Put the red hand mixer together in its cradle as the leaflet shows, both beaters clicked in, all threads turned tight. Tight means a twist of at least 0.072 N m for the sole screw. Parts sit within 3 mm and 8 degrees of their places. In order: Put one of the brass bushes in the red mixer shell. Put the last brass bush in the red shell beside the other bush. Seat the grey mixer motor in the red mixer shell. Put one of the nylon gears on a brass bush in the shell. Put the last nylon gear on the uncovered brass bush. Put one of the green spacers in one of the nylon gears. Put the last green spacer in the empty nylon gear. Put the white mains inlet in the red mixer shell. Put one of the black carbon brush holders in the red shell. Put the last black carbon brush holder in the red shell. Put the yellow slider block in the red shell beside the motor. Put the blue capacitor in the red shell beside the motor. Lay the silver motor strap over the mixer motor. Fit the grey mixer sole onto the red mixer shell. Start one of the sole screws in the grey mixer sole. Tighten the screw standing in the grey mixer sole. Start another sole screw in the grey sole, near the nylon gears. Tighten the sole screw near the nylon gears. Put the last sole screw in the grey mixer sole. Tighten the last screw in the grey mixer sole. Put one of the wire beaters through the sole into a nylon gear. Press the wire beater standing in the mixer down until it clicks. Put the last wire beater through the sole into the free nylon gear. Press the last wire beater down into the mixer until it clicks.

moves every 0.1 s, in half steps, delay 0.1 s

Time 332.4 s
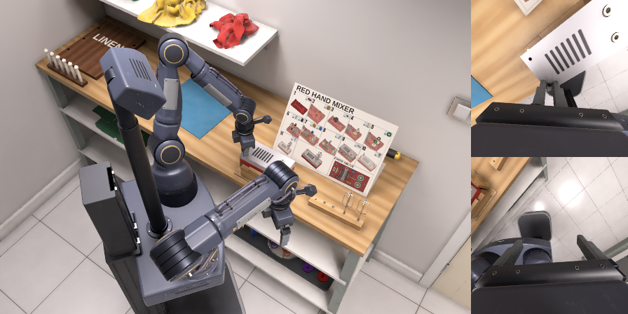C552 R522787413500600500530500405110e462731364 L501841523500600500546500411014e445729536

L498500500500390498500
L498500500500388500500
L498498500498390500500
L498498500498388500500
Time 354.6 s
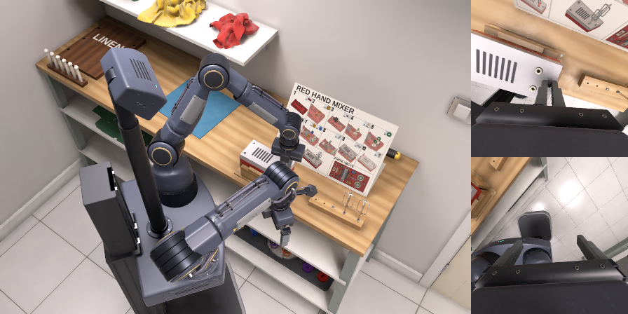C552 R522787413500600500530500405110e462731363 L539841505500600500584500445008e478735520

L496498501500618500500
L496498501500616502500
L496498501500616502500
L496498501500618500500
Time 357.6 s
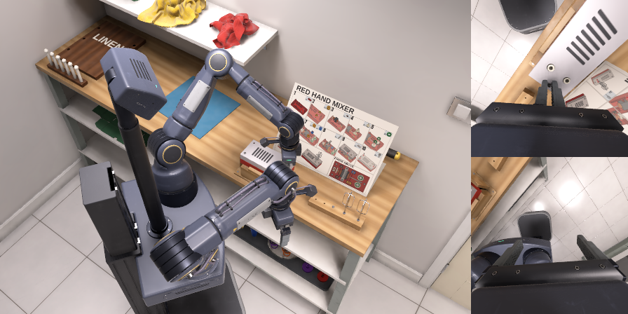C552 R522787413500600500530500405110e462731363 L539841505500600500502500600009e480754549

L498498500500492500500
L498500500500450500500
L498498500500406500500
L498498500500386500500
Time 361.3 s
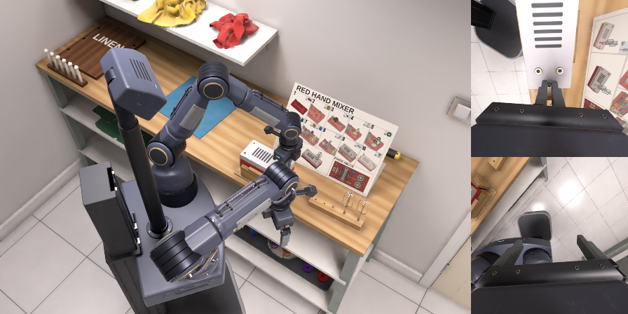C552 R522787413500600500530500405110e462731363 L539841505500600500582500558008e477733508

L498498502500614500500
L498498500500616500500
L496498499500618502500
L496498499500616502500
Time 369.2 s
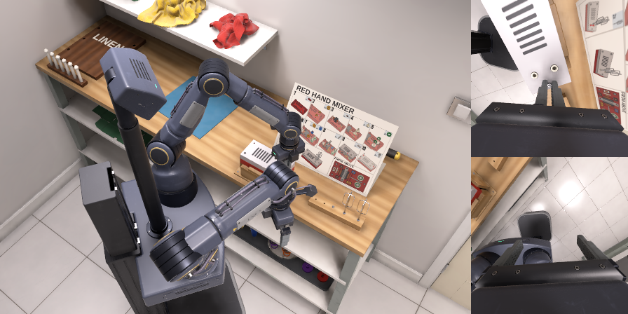C552 R522787413500600500530500405110e462731363 L539841505500600501596500529008e477734513

L496500499500556500500
L496500499500540500500
L496500499500538500500
L496500499500538502500
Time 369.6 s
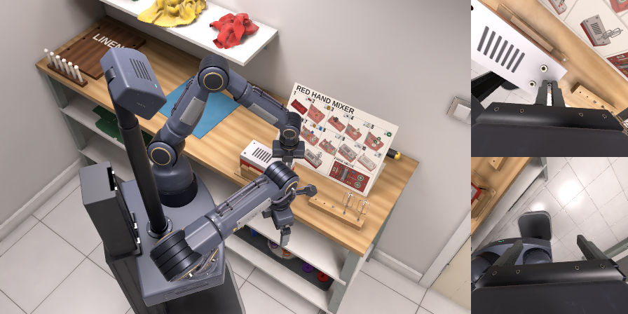C552 R522787413500600500530500405110e462731363 L539841505500600500599500487008e477734516

L496500499500544502500
L496500499500570500500
L496500499500598500500
L496500499500614502500
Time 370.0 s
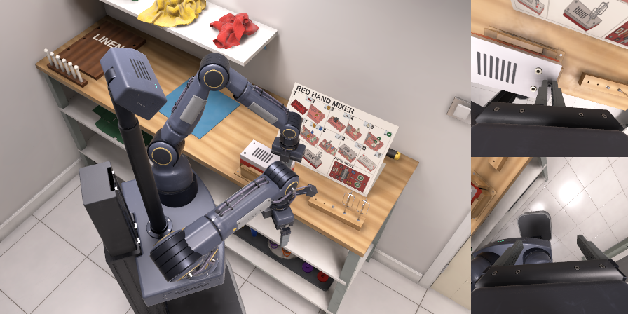C552 R522787413500600500530500405110e462731363 L539841505501600501583500444008e477735520

L496500499500616502500
L496500499500616502500
L496500499500612502500
L496500499500584502500e502514531
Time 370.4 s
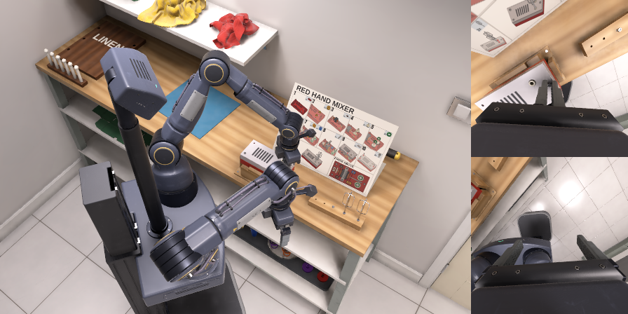C552 R522787413500600500530500405110e462731363 L539841505500600501511501401008e478738527

L496500499500554500500
L496500499500540500500
L496500501500538502500
L496500501500538502500
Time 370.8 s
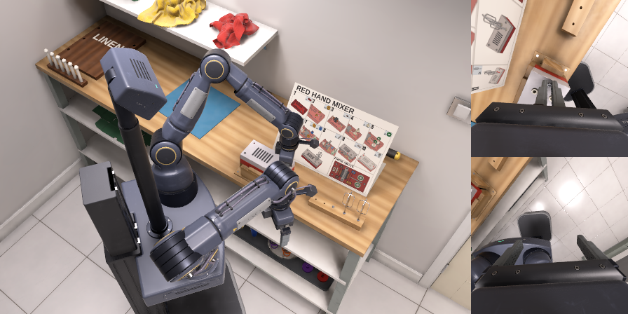C552 R522787413500600500530500405110e462731363 L539841505501600501469501405008e478740531

L496500501500544500500
L496500501500570500500
L496500501500598502500
L496500501500612502500
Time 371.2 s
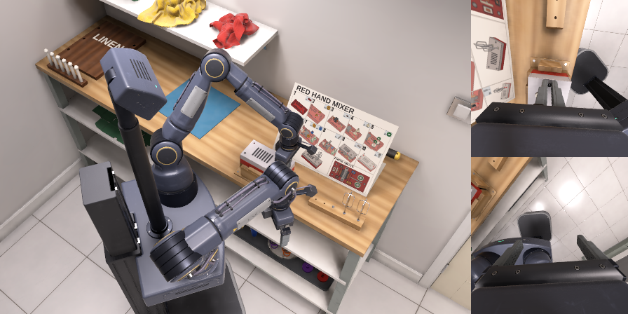C552 R522787413500600500530500405110e462731363 L539841505501600500437501423008e478741533

L496500501500618500500
L498500502500614500500
L498500502500616500500
L498500502500614500500
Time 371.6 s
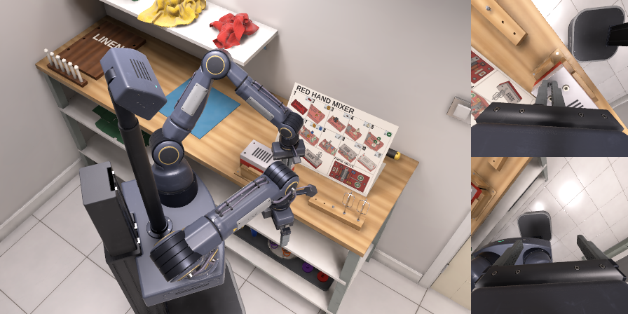C552 R522787413500600500530500405110e462731363 L539841505500600500400500507008e479746540

L498498502500618500500
L498498500500618500500e506528532
L498498500500616500500
L498498500500616500500
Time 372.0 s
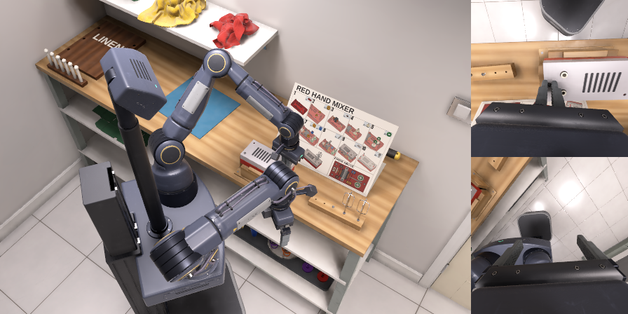C552 R522787413500600500530500405110e462731363 L539841505500600500443500582008e480751547

L498498500500608500500
L498498500500566500500
L498498500500524500500
hold
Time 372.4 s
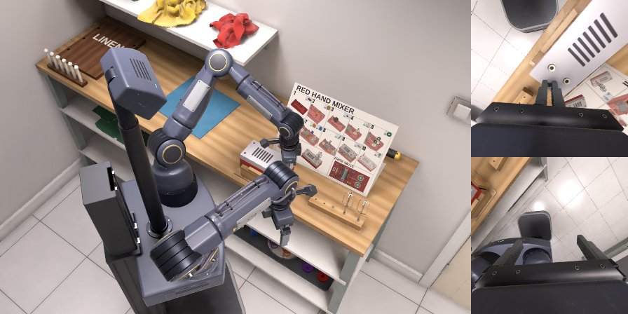C552 R522787413500600500530500405110e462731363 L539841505500600500501500600008e480754549

hold
L498498500500500500510
L498498500500500500506
hold
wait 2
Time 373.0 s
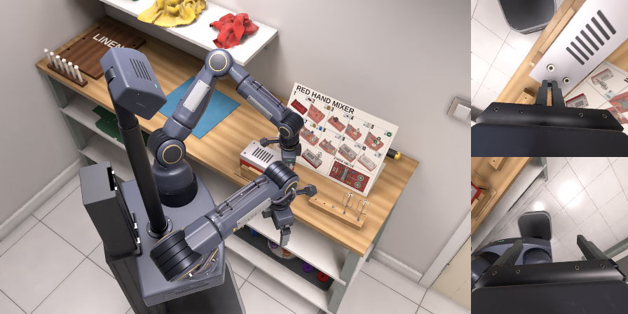C552 R522787413500600500530500405110e462731363 L539841505500600500502500600015e480754549

hold
L498500500500492500500
L498500500500450500500
L498498500500406500500
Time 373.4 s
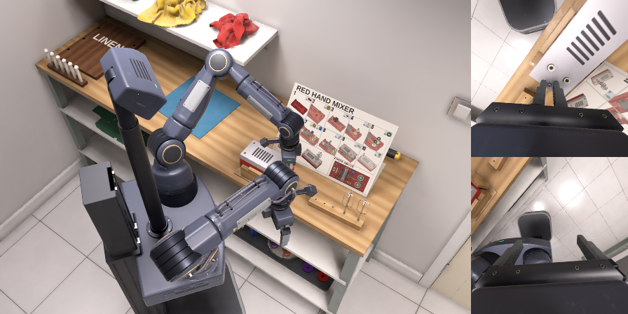C552 R522787413500600500530500405110e462731363 L539841505500600500495500600014e480753548

L498498500500388500500
L498498500500384498500e496480479
L498498502500384500500
L498500502500384500500
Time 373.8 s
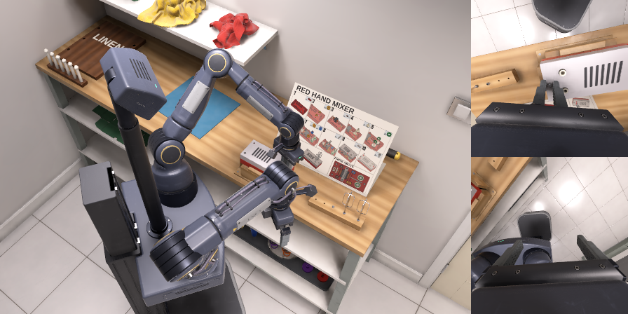C552 R522787413500600500530500405110e462731363 L539841505500600500422500563014e479748543

L498498500500384500500
L496498499500382500500
L498498500500384500500
L498500500500386500500
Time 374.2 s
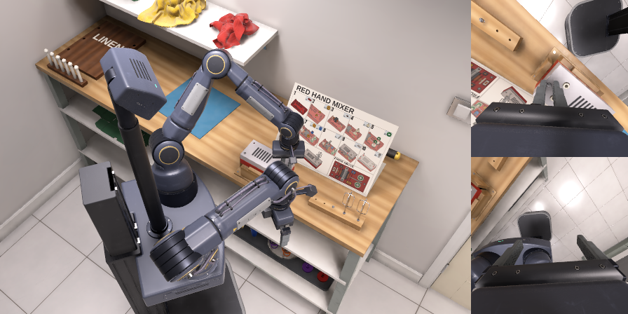C552 R522787413500600500530500405110e462731363 L539841505500600500402500481014e479743537

L498500500500382500500
L498498500500382500500
L498498500500386500500
L498498500500386500500e499488475
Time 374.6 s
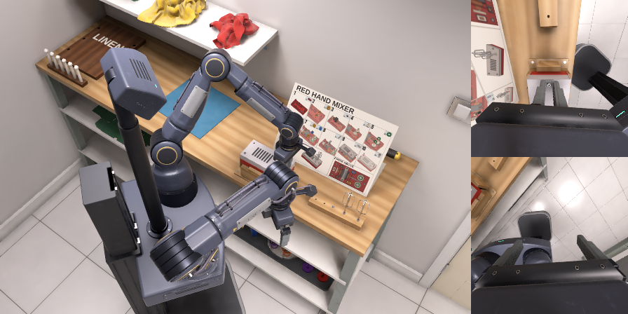C552 R522787413500600500530500405110e462731363 L539841505500600500452500412014e478740531

L498498500500384500500
L498498502500382500500
L498498502502384500500
L498500500500386500500
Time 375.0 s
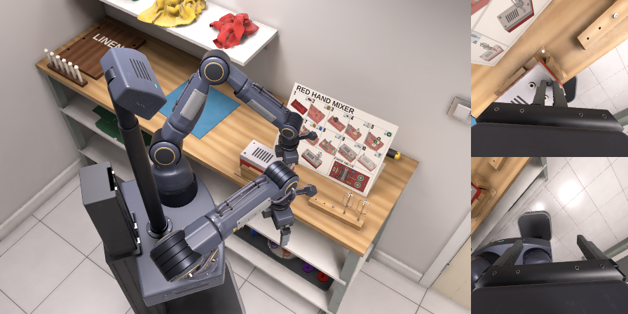C552 R522787413500600500530500405110e462731363 L539841505500600500527500404014e478737526

L498500500500386500500
L496498501500386500500
L498498500500384498500
L498498500500382500500
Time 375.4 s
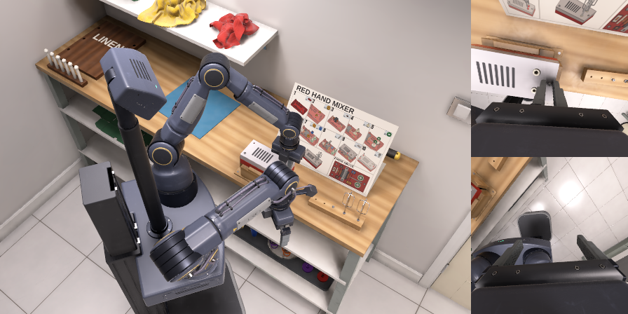C552 R522787413500600500530500405110e462731363 L539841505500600500595500469014e477734516

L498500500500386500500e502496470
L498500502500386500500
L498498502500384500500
L498498500500394500487
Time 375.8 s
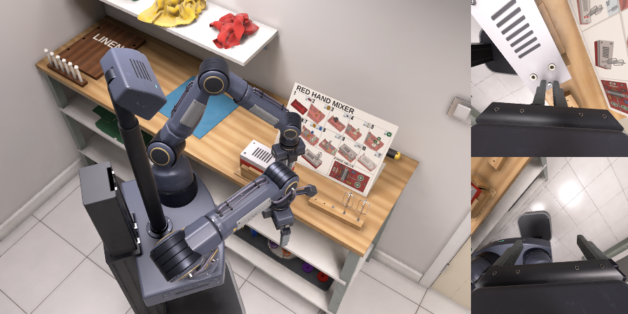C552 R522787413500600500530500405110e462731363 L539841505500600500584500554014e478733509

L498498500500434500500
hold
hold
hold
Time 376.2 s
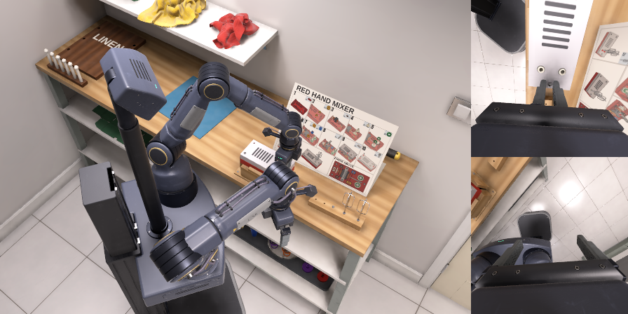C552 R522787413500600500530500405110e462731363 L539841505500600500556500583014e478733505

hold
hold
hold
hold
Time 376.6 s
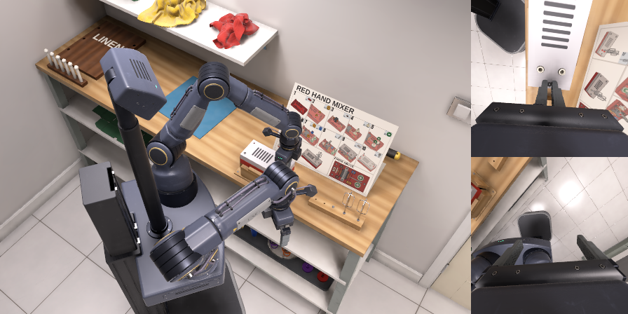C552 R522787413500600500530500405110e462731363 L539841505500600500556500583007e478733506

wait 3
L498500500500546500500
L498500500500592500500
L498500500500610500500
L498500500500610500500
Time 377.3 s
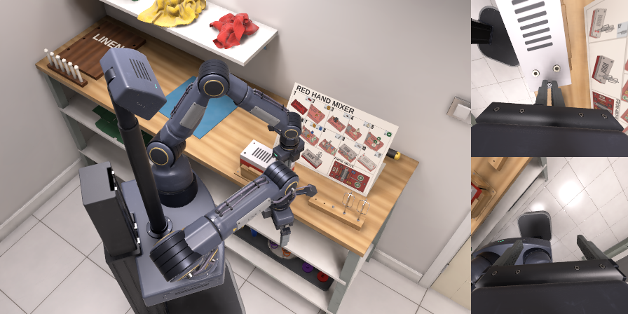C552 R522787413500600500530500405110e462731363 L539841505500600501591500541007e478734510

L498500500498612500500
L498500500498612500500
L498500500500610500500
L498500500500610500500
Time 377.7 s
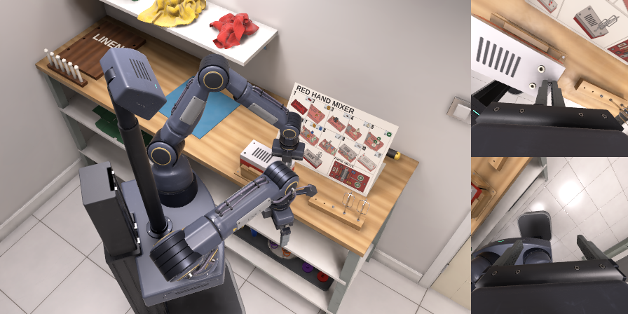C552 R522787413500600500530500405110e462731363 L539841505500600501591500459007e477735518

L498500500500610500500e502512541
L498500500500608502500
L498500500500612502500
L498500500500610500500
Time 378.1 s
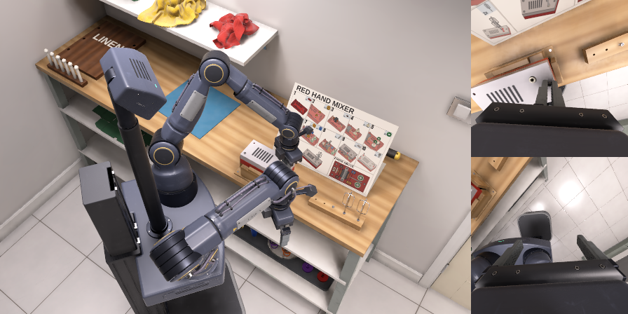C552 R522787413500600500530500405110e462731363 L539841505500600500531500405007e478737526

L498500500500612500500
L498500500500610500500
L498498500500610500500
L498498500500608500500
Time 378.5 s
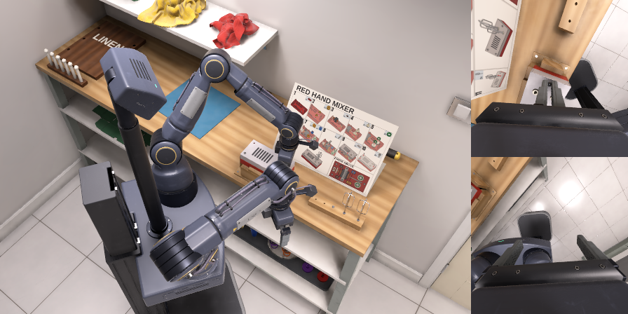C552 R522787413500600500530500405110e462731363 L539841505500600501449501414007e478740532

L498498500500610500500
L498498500500612500500
L498498500500610502500
L498498500500608502500
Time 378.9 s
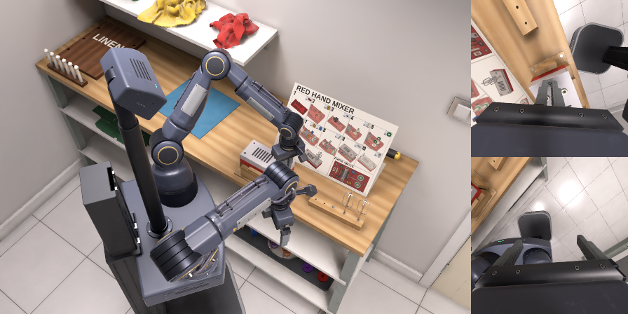C552 R522787413500600500530500405110e462731363 L539841505500600501402500479007e479744538

L498498500498588500500
L498498500498566500500e501516523
L498498500500554500500
L498498500500550500500
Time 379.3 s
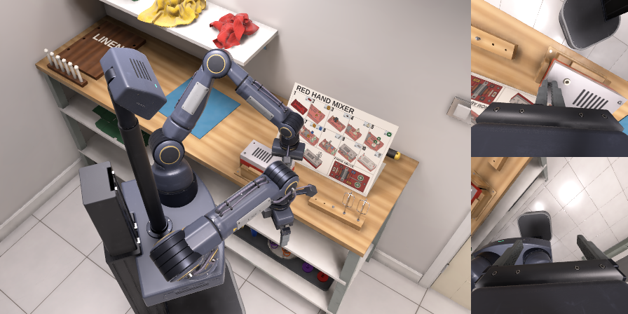C552 R522787413500600500530500405110e462731363 L539841505500600500404500529007e479746541

L498498500500536500500
L498498500500524500500
L498498500500518500500
L498498500500518500500
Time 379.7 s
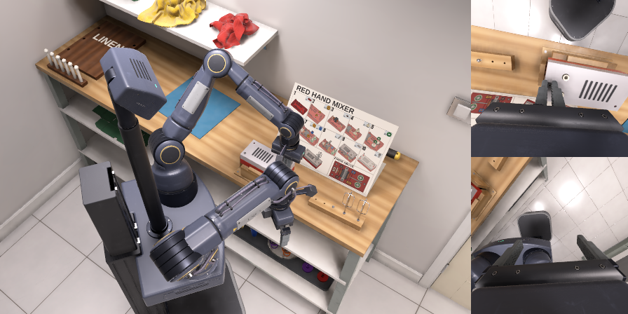C552 R522787413500600500530500405110e462731363 L539841505500600500416500554008e480748543

L498498500500516500500
L498498500500516500500
L498498500500518500500
L498498500500498500500
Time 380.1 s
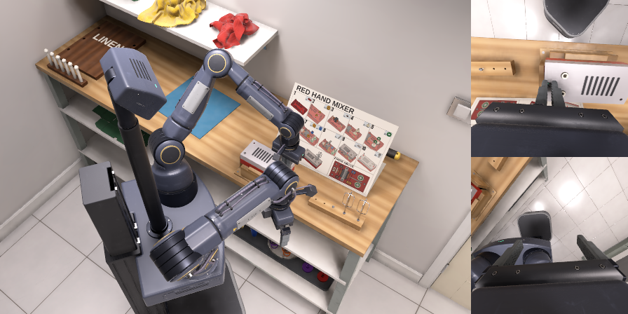C552 R522787413500600500530500405110e462731363 L539841505500600500423499564008e480749544

hold
hold
hold
hold
L498498500500516500500
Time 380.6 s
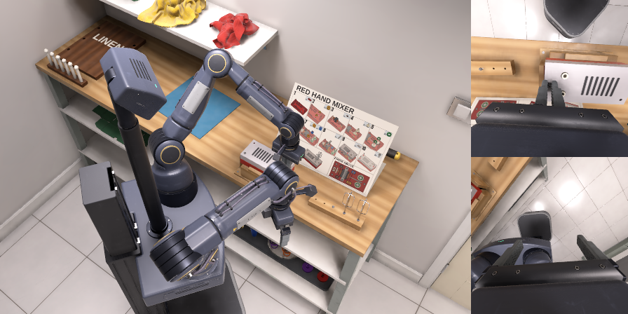C552 R522787413500600500530500405110e462731363 L539841505499600500421499561008e480749544

L498498500500532500500
L498498500500540500500
L498498500500540500500
L498498500500540500500
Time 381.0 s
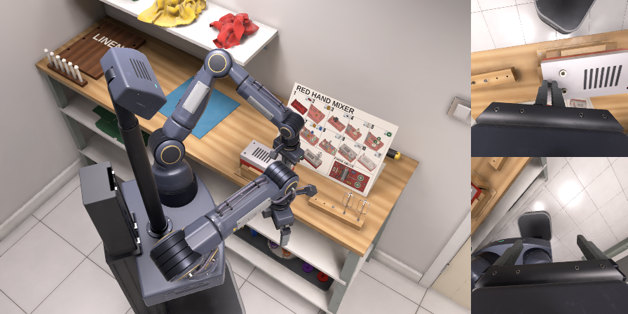C552 R522787413500600500530500405110e462731363 L539841505499600501439499579008e480750545

L498498500500542500500
L498498500500540498500
L498498500498538498500
L498498500498524500500
